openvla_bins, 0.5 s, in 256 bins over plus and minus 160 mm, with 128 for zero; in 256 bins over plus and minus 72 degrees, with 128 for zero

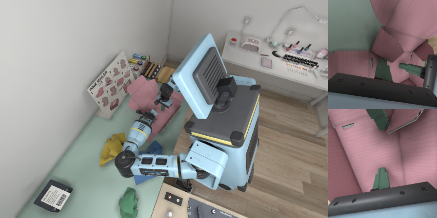R -9 2 1239, -13 63 77, -82 -50 27, 0. L -89 53 1183, 3 -3 100, 65 -76 -4, 0. Base. Camera 1037, 8 -56 -82

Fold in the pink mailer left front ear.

128 128 128 128 128 128 0 130 201 69 116 136 122 1 128 128 128
